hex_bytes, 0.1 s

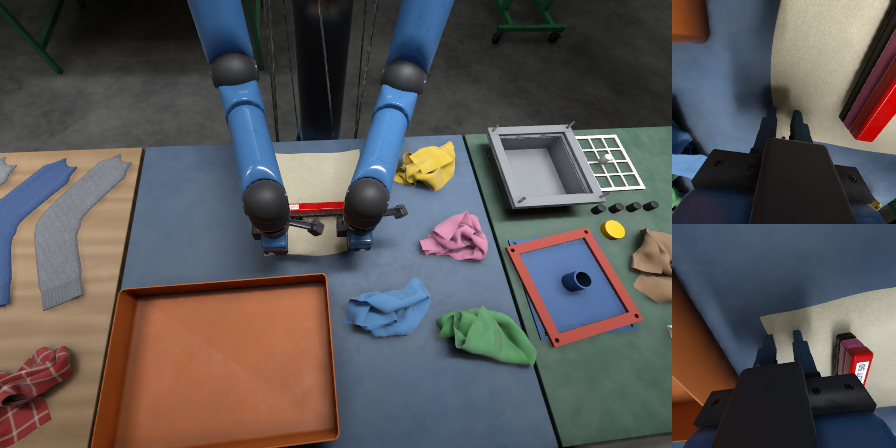R -94 691 234, 0 100 0, -7 0 100, 26. L 81 691 244, 0 100 0, -7 0 100, 22. Base. Camera 704, 5 92 39, 100 -6 0

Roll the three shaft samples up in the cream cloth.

7FE80A80080A800800C6480280A8007F57FA800C7F800800800
